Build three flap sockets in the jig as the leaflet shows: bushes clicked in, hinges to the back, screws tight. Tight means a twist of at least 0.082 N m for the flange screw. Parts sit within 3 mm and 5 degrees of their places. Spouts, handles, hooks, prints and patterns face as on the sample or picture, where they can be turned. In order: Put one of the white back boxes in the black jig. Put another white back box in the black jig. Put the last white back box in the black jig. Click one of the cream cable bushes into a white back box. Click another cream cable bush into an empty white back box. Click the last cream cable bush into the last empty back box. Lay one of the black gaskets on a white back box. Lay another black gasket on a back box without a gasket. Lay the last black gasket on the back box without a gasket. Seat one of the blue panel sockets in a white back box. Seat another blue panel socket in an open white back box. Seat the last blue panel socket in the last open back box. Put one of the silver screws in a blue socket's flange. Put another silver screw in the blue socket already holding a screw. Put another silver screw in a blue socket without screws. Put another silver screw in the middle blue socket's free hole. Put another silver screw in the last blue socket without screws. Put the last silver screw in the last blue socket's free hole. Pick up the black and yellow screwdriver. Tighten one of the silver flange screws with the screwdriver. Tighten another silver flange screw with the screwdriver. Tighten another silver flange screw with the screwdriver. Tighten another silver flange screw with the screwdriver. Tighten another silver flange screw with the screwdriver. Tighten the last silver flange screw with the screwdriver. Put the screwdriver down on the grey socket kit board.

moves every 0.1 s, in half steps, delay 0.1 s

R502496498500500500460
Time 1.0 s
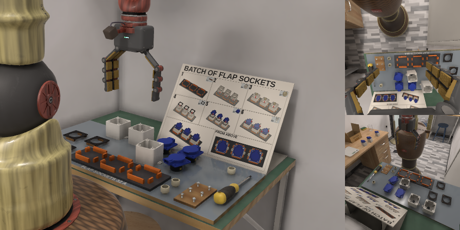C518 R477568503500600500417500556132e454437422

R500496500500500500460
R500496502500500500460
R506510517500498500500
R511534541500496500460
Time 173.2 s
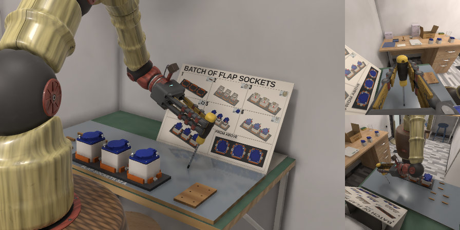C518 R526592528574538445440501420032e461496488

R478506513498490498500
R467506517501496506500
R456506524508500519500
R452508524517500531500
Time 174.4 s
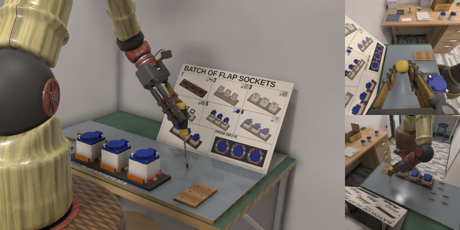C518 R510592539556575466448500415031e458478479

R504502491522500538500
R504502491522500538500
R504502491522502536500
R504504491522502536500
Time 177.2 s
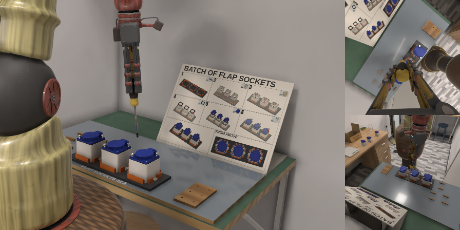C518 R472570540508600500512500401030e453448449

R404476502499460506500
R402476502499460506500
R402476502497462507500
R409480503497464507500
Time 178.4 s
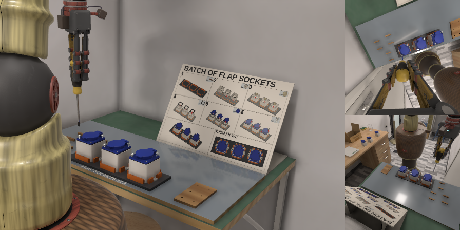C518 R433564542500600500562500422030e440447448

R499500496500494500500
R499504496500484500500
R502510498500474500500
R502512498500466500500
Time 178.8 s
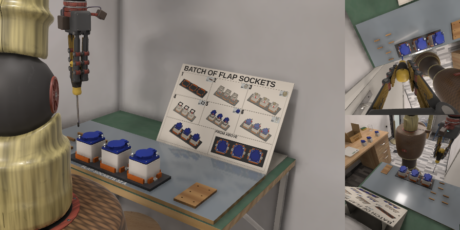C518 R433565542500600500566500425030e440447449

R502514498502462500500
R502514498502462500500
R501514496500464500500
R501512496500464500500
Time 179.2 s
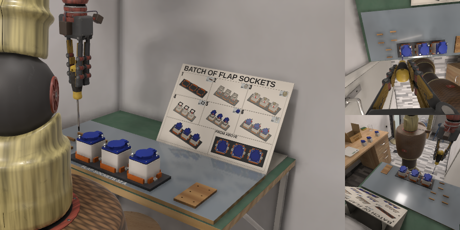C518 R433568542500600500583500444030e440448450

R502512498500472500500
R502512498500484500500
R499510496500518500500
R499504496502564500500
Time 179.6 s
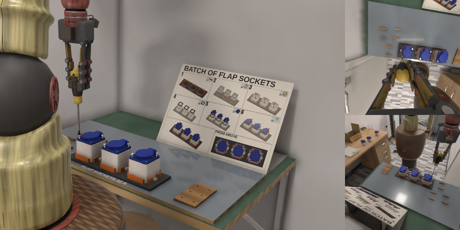C518 R433572542500600500592500461030e440449451

R499502496500598500500
R499502496500610502500
R500502498500612502500
R498502498500614500500
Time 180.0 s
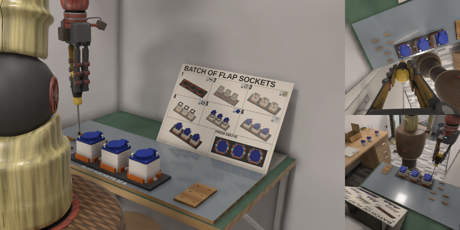C518 R433572542500600500557500418030e440449452

R498502498500614500500
R500502498500614500500
R500502498502612502500
R502502498502612502500
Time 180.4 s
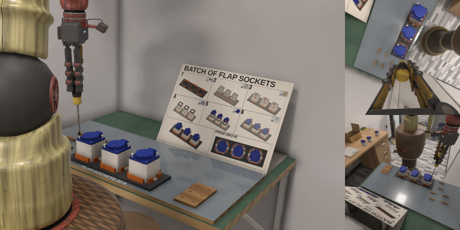C518 R433572543501600500481500402030e440450452

R500502498502612502500
R500502498500614502500
R500502498500614502500
R502502498502614502500
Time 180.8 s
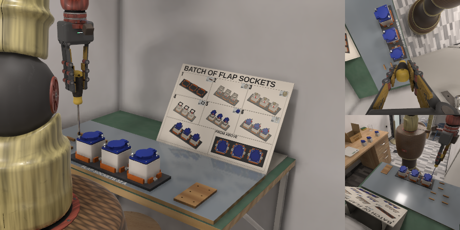C518 R433572543501600500418500443030e440450452

R501502496502612502500
R501502496502612502500
R501502496500614502500
R502502498500614502500
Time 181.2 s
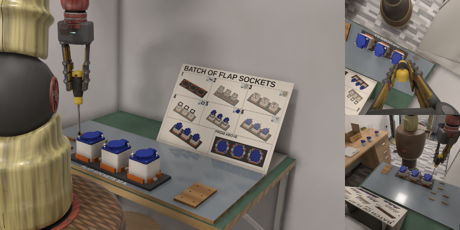C518 R433572543501600500402501518030e440450452

R501502496500614502500
R501502496502612502500
R503502493502612502500
R501502494502614502500
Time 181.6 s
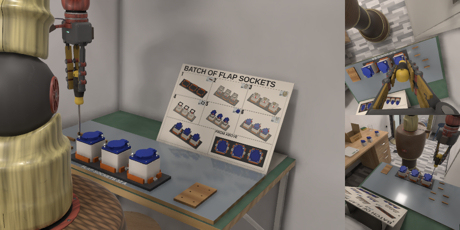C518 R433572543501600500443501582030e440450452

R501502496500614502500
R501502496500614500500
R501502496500614502500
R501502494502614500500
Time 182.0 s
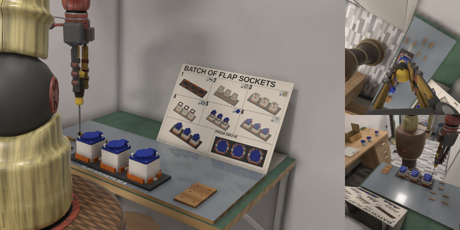C518 R433572543500600499518500598030e440450452

R501502494502590500500
R499502494502548500500
hold
hold
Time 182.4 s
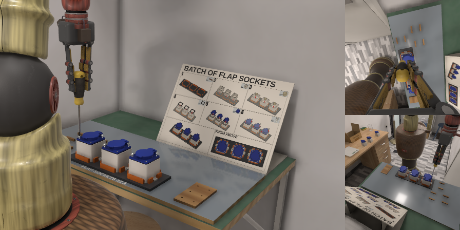C518 R433572542501600500570500571030e440450452

hold
R501494496
R501490496500492502500
R502488498500456502500
R502490498500414502500
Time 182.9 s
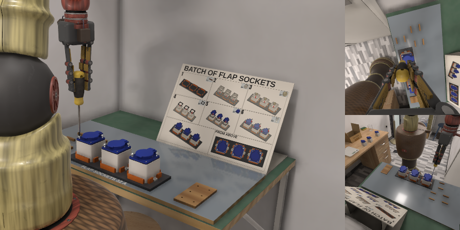C518 R433572542500600500569500572030e440450452

R502492498500390500500
R500496498500386500500
R498496498500386500500
R500496498500386500500
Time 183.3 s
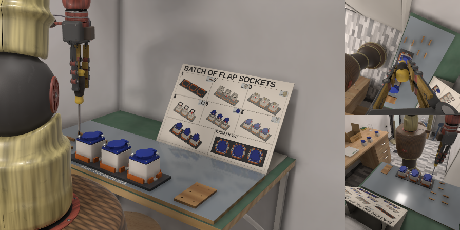C518 R433571543500600500509500600030e440450451

R500496498500386500500
R500496498500384500500
R500496498500384500500
R500494498500384500500
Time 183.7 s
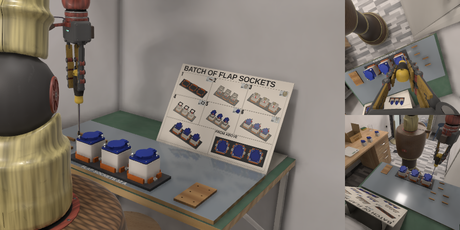C518 R433571543500600500434500575030e440450452

R499496496500386500500
R499496496500386500500
R499496496500386500500
R499496496500384500500
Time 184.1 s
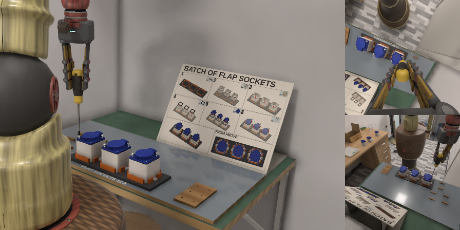C518 R433571543500600500400500505030e440450452

R499496494500384500500
R499496494500384500500
R499496494500386500500
R501496494500386500500
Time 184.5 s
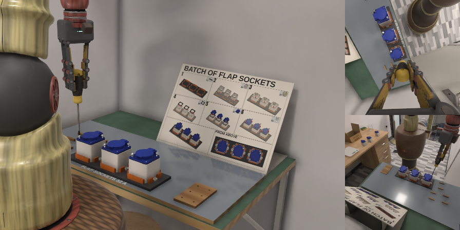C518 R433571543500600500428500431030e440450451

R501496496500384500500
R501496496500384502500
R501496496500386500500
R503496495500386500500
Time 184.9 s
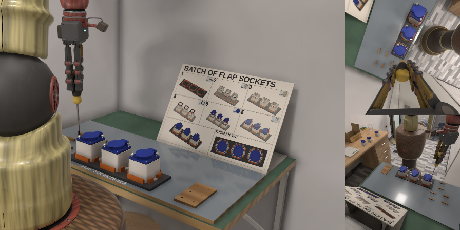C518 R432571542500600500501500400030e440450451

R501496496500384500500
R501498496500392500500
R501502496500430500500
R501506496500478500500
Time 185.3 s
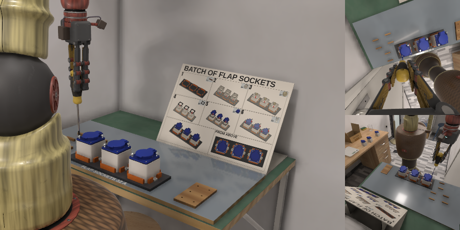C518 R433571542500600500571500430030e440450451

R501506496500540500500
R499504496500586502500
R499502496500610502500
R500502498500616500500
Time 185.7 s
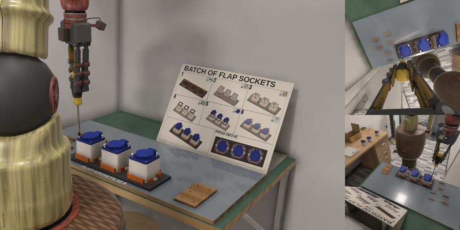C518 R433572542500600500559500419030e440450451

R498502498500618500500
R500502498500618500500
R500502498500616502500
R502502498500616502500
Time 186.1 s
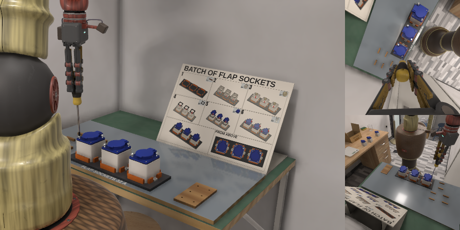C518 R432572542501600500483500401030e440450452

R500502498500618502500
R500502498500618500500
R502502498500616500500
R502502498502616502500
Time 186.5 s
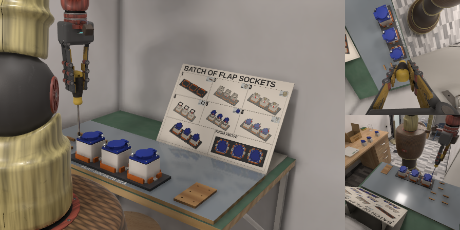C518 R433572543501600500417500444030e440451452

R503502495502618502500
R501502496502618502500
R502502498500618502500
R502502498500616500500
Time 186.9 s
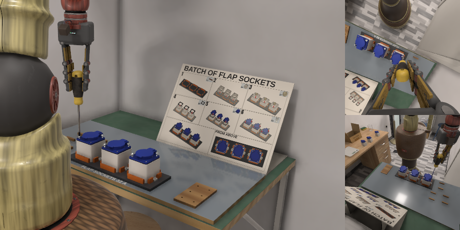C518 R433572543500600500402500522030e440450452

R501502496500616502500
R503502495502616502500
R503502493502618502500
R501502496500618500500
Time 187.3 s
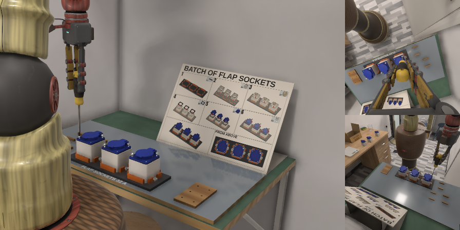C518 R433572543500600500448500585030e440450452

R501502496500618500500
R501502496500616500500
R501502494502616502500
R501502494502610502500
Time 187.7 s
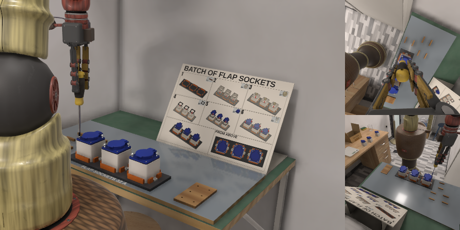C518 R433572543501600500526500597030e440451452

R501502494500574500500
Re497496515
R499502496500506500500
hold
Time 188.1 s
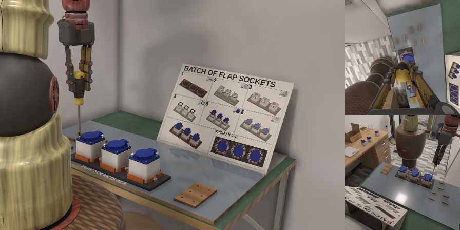C518 R433572542500600500570500571030e440450452

R501502496
R501498496
R501492496
R502488498500476500500
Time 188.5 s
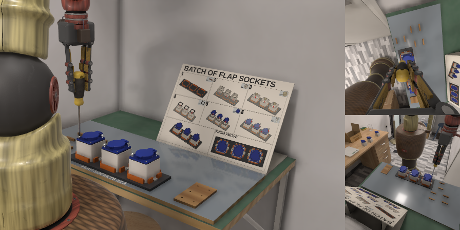C518 R433572542500600500570500571030e440450452

R502488498500434500500
R500492498500400500500
R500494498500388500500
R500496498500386500500
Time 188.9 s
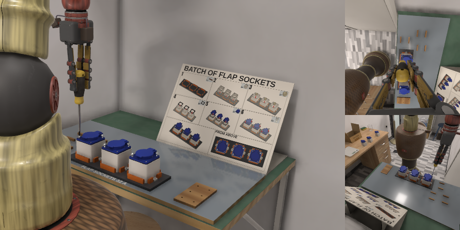C518 R433572542500600500538500592030e440449452

R500496498500384500500
R500496498500384500500
R500494498500384500500
R500496498500386500500
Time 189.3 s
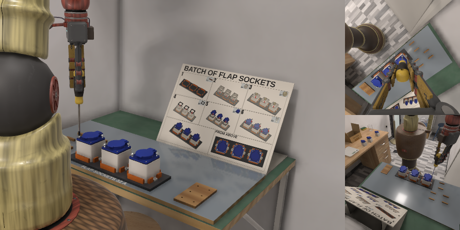C518 R433572543500600500459500591030e440449452

R500496498500386500500
R500496498500386500500
R499496496500384500500
R499496496500384500500
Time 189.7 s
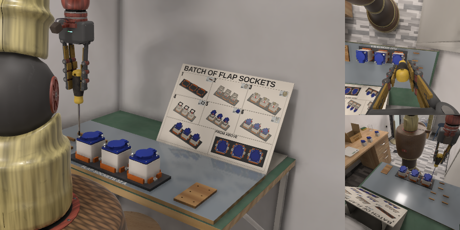C518 R433572543500600500406500534030e440449452

R499496496500384500500
R499494496500386500500
R499496494500386500500
R499496494500386500500
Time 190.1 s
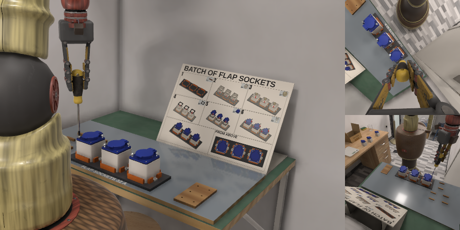C518 R433572543500600500411500455030e440449452

R499496494500384500500
R501496496500384500500
R501496496500384500500
R501496496500386500500
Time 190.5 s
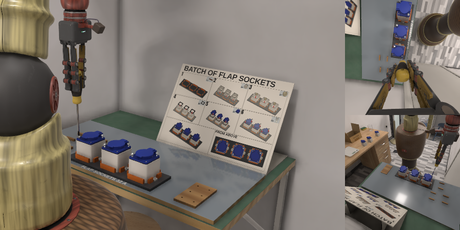C518 R432572542500600500471500404030e440449452

R501494496502386500500
R503494495502384500500
R503496495500384500500
R501500496500410500500
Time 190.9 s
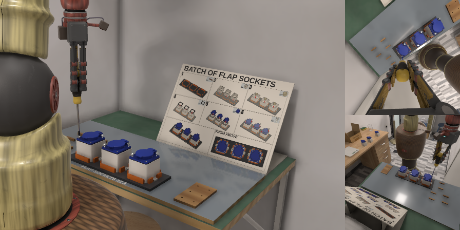C518 R433571542500600500549500413030e440449451

R502506498500452500500
R501508496500510500500
R499504496500566500500
R499502496500602500500
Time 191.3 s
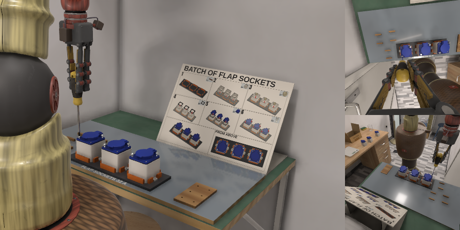C518 R433572542500600500577500436030e440450452

R498502498500614500500
R500502498500616502500
R500502498500616502500
R500502498500618502500
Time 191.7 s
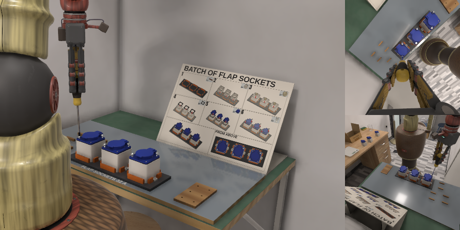C518 R433573542501600500514500401030e440450452

R500502498500618500500
R500502498500618500500
R500502498500616502500
R502502498502616502500
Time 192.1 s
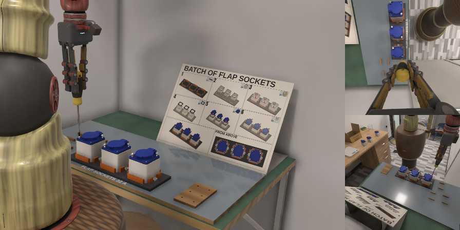C518 R433573543501600500438500422030e440450452

R501502496502618502500
R501502496502618502500
R502502498500618502500
R502502498500618502500
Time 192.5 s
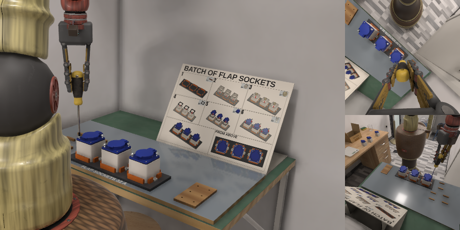C518 R433573543501600500400501491030e440450452

R501502496500618502500
R501502496502616500500
R503502493502616500500
R503502495502618502500
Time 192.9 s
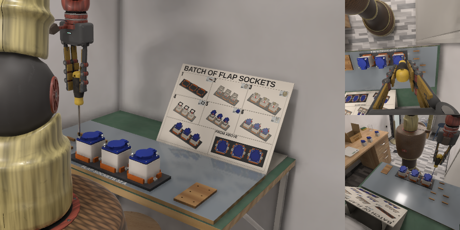C518 R433573543501600500425501566030e440450453

R503502495502618502500
R501502496500618502500
R501502494500616500500
R501502494502616500500
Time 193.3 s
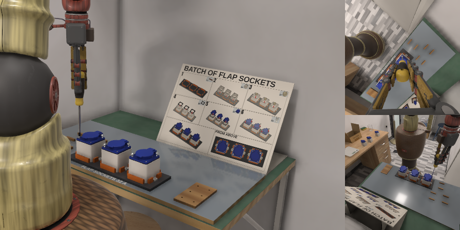C518 R433573543500600500496500600030e440451453

R500502492502618500500
R501502494502594502500
R501502496500550502500
R501502496500516500500
